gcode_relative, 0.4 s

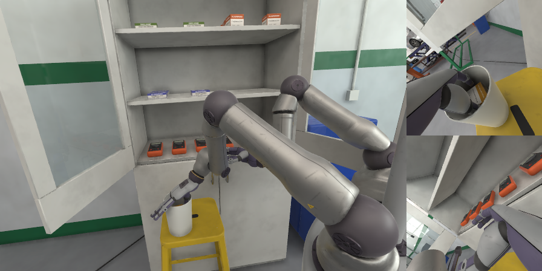R 516 45 927, 55 83 -8, 84 -55 -1, 90, tips 17 -2 137, 27 104 138, 6 105 138, -17 105 134. L 559 260 746, 0 0 -100, -40 -92 0, 88, tips 21 -33 141, 27 -106 138, 5 -170 111, -22 -160 106. Camera -11 627 1264, 72 -64 -28, -68 -73 -5

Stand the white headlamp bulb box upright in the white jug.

T1 G91 G1 X0.0 Y0.0 Z0.0 A0.0 B0.0 C0.0 S90.5
T2 G91 G1 X0.2 Y0.0 Z5.1 A0.0 B0.0 C0.0 S90.7
T2 M100 (index) -0.1 -1.3 -0.2
T2 M100 (middle) 0.0 -4.0 -4.4
